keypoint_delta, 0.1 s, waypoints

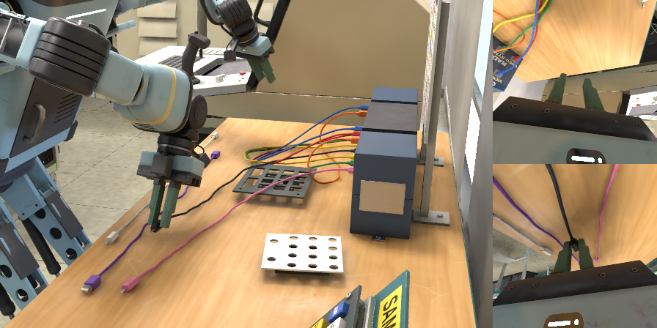R -157 490 1098, -19 87 -45, 92 0 -40, 15. L 52 352 1731, 39 86 33, -65 0 76, 33. Base. Camera 528, 0 33 94, 100 0 0

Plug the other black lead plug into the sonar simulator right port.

R504455509525500487500500503 L500500501500501498499501498 B500500500
